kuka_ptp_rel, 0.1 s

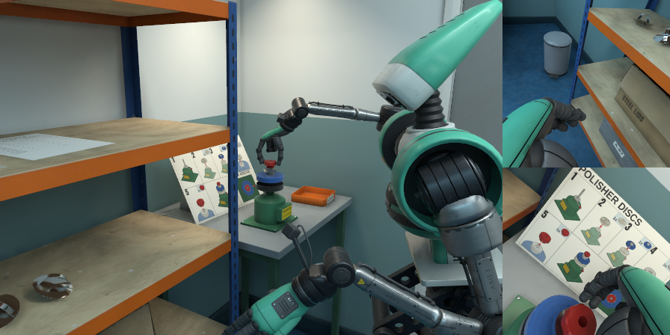R joints -5 94 24 110 72 -69 45, 509 -434 232, 0 1 -100, 94 -33 -1, 52, tips 15 14 124, 24 80 126, 6 80 125, -10 40 65, -21 39 59. L joints -18 5 21 144 16 -70 67, 415 303 76, 53 -47 -71, -54 -83 16, 96, tips 15 12 123, 21 -106 124, 4 -106 125, -13 -107 122, -28 -104 102. Torso joints 204. Base. Camera 247 1010 569, 22 -95 -24, -97 -23 0

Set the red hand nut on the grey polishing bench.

R: PTP_REL {A1 -4.79, A2 5.60, A3 2.45, A4 -1.18, A5 0.81, A6 -4.31, A7 13.40}
R: GRIP(51.9)
L: PTP_REL {A1 -0.04, A2 -0.03, A3 -0.09, A4 -0.09, A5 -0.10, A6 0.11, A7 -0.01}
